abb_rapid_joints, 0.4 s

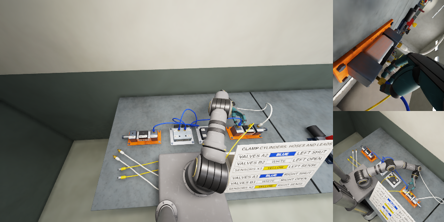R joints 21 72 -15 56 -46 104 52, 325 -317 933, -95 20 -25, -21 -98 0, 8, tips 8 26 104, 20 48 103, 0 46 105. Torso joints 581. Base. Camera 13 155 1544, 59 -3 -81, -6 -100 0
MoveAbsJ [20.8,72.2,-14.9,56.3,-45.8,104.4,51.6], vmax, fine, tool0;
g_MoveTo 7.9;
Set_thumb [8.4,26.4,103.6];
Set_index [19.7,47.9,103.5];
Set_middle [0.4,46.0,104.6];
Set_torso [581.2];
Set_base [0.0,0.0,0.0];

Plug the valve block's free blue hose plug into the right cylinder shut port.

MoveAbsJ [21.0,71.9,-15.0,57.7,-45.8,103.4,52.2], vmax, fine, tool0;
g_MoveTo 0.0;
Set_thumb [15.4,47.4,95.6];
Set_index [19.4,45.7,102.7];
Set_middle [4.7,33.4,97.8];
Set_base [-0.1,-0.1,0.0];
